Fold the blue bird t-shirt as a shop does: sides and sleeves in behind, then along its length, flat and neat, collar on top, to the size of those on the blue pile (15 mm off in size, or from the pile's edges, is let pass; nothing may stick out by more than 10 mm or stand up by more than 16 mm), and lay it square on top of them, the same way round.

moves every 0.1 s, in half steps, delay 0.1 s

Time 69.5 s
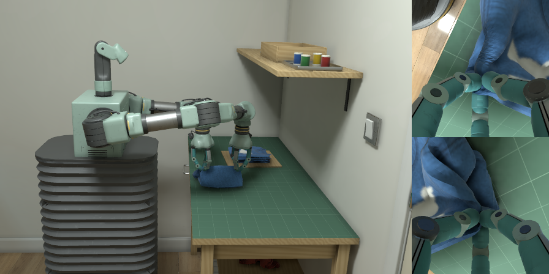C516 R535649653497600500557502418003t500490646i505504647m490506646e500579593 L498649650503600500543499590003t500510645i504497647m489493645e487603717

R500540470 L500540470
R500536474 L499534476
R498526482 L498526482
R498518486 L500518486
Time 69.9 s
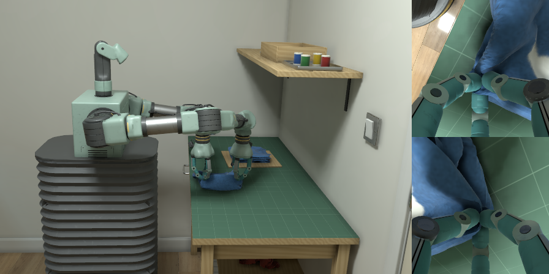C516 R536656648497600500557502418003t500490646i505504647m490506646e501583589 L498656645503600500543499590003t500510645i504497647m489493645e487608713

R497510492 L499510492
hold
hold
hold
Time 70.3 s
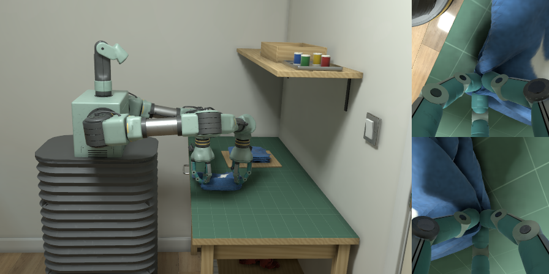C516 R536658646497600500557502418003t500490646i505504647m490506646e501583588 L499658643503600500543499590003t500510645i504497647m489493645e487609712

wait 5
Rt500524485i468481472m528483477 Lt500478486i471518473m527516479
R498496500t500513491i481488483m518489486 Lt500488492i483511484m517510487
Rt500493498i504501496m498501497 L498496500t500507499i505498496m499500498
Rt500481500i520510499m485508500 Lt500519501i520489499m486493501
Rt500479501i523513500m483510501 Lt500521502i523487500m483491502
Rt500483502m484510502 Li520488502
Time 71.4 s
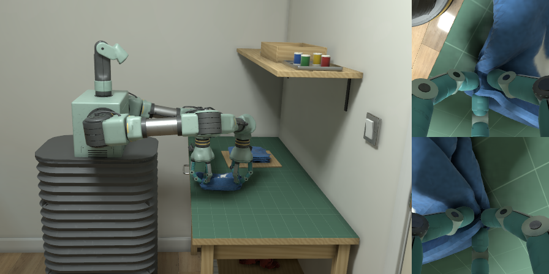C516 R536658646497600500557502418030t500475646i518510646m480511645e501583588 L499658643503600500543499590030t500526646i518490645m480489646e487609712

Rt500494501i509506501m493504501 Lt500505501i509495501m493496501
Ri502501501 Li502499501m499499500
Rt500501500i499499500m501499500
R498496498t500504499i494496498m506497498
Rt500508497i489494496m510494496 L496496499
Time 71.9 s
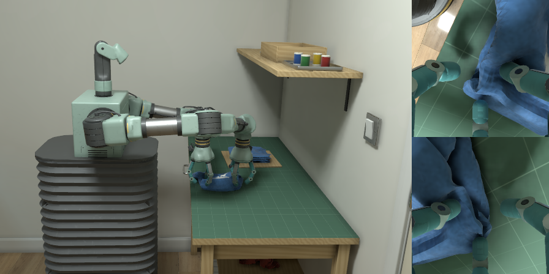C516 R536658646497600500557502418045t500469646i527515647m474515646e501583588 L499658643503600500543499590045t500530647i527485647m473485646e487609712

R500496498t500506498i492496497m508496497
R500496500t500503500i496498500m503498500
Rt500500501i501501501 L496496499
R498494500t500499501i502501502m498501502
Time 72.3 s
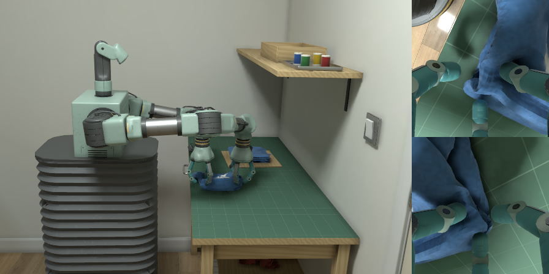C516 R536658646497600500557502418029t500476645i518510644m481511644e501583588 L498658643503600500543499590045t500530647i526485647m474485646e488609712

L496494499
R498494500
Rt500499501i501501501m499501501
R498494500 L498494500
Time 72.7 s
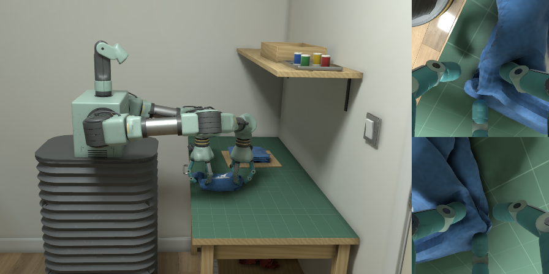C516 R536657646497600500557502418032t500475645i520512646m480511645e501583588 L498657643503600500543499590045t500530647i526485647m474485646e488609712

R500488500m499501501 L498488500
R500480500 L496480499
R500468500t500501500 L494468499
R500458502t500496500i505503500m495503500 L492458501
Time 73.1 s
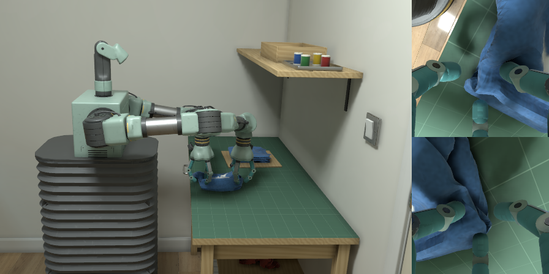C516 R537656647497600500557502418034t500474646i521512646m479512646e501581589 L498656643503600500543499590045t500530647i526485647m474485646e488607712

R501452504 L490452503
R501450506 L487452506
R499454508 L485456508
R496458514 L484458512
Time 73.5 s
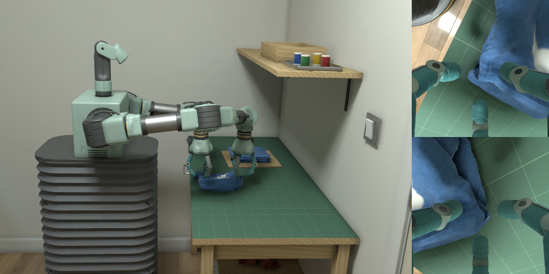C516 R537647647497600500557502418044t500470646i526515646m474515646e500577590 L496647644503600500543499590045t500530647i526485647m474485646e489602713

R491462521 L479462519
R486466528 L474464527
R481466536 L469468536500500502500
R476468543 L464468543
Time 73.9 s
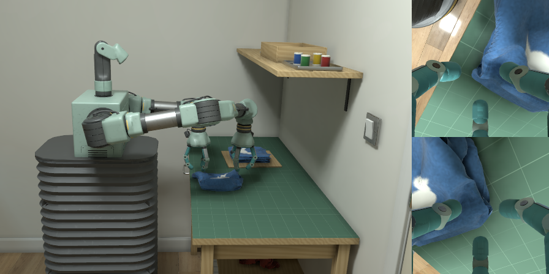C516 R536642651497600500557502418044t500470646i526515646m474515646e499573593 L493642647503600500543499590045t500530647i526485647m474485646e488598716

R471472552 L459472551
R468474556500500498500 L456474557
R468478558 L454478558502500502500
R468482556 L456482555
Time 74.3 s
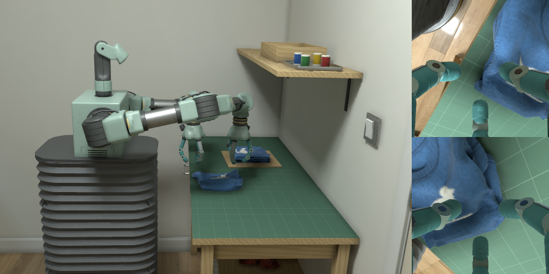C516 R531637661498600500557501418044t500470646i526515646m474515646e497571600 L485637658502600500543499590045t500530647i526485647m474485646e485596725

R471488547500500498500 L463488545
R477492535 L473492533500500502500
L483496518
hold
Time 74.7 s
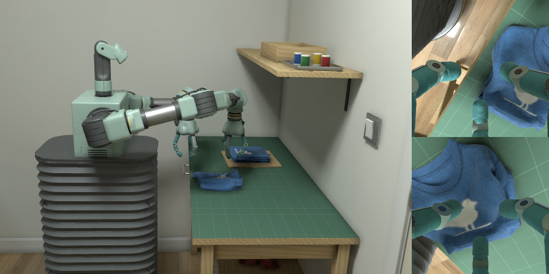C516 R528636668498600499557501418044t500470646i526515646m474515646e496570606 L481636664502600500543500590045t500530647i526485647m474485646e482596731

hold
hold
R496498497
hold
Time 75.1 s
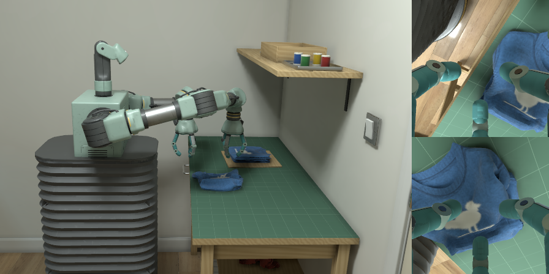C516 R527636668498600500557501418044t500470646i526515646m474515646e496570606 L480636665501600500543500590045t500530647i526485647m474485646e482596731

hold
L499496496
hold
hold
L498498498
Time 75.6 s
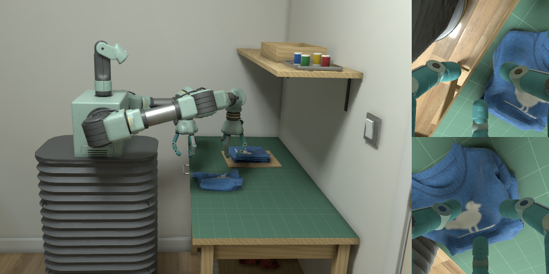C516 R527636668498600500557501418044t500470646i526515646m474515646e496570606 L480636664501600500543500590045t500530647i526485647m474485646e482596731

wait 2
B503504500
B509515499
B518529498
B523538497
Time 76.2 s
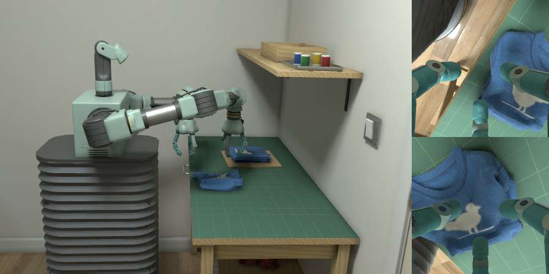C516 R530635672499600501557501418044t500470646i526515646m474515646e499570611 L482635668501600501543499590045t500530647i526485647m474485646e485596737

B524539498
B518530499
B510516499
hold
